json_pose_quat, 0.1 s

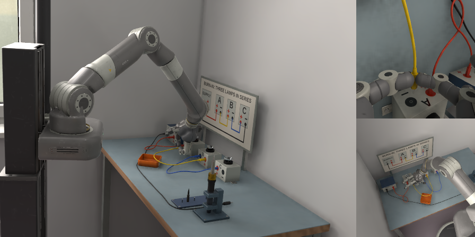R 522 457 845, -17 53 -83, -25 80 55, 1, tips 0 -15 158, 30 94 176, 0 10 161, -30 94 177. Camera 204 -1486 1487, 15 96 -24, 99 -14 7
{"arm": {"position": [0.522, 0.457, 0.845], "rotation": [0.046, 0.144, -0.947, -0.285], "gripper": 0.001, "thumb": [0.000, -0.015, 0.158], "index": [0.030, 0.094, 0.176], "middle": [0.000, 0.010, 0.161], "ring": [-0.030, 0.094, 0.177]}}

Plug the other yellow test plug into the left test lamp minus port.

{"arm": {"position": [0.532, 0.459, 0.840], "rotation": [0.045, 0.142, -0.946, -0.289], "gripper": 0.000, "thumb": [0.000, 0.004, 0.146], "index": [0.030, 0.095, 0.176], "middle": [0.000, -0.019, 0.139]}}
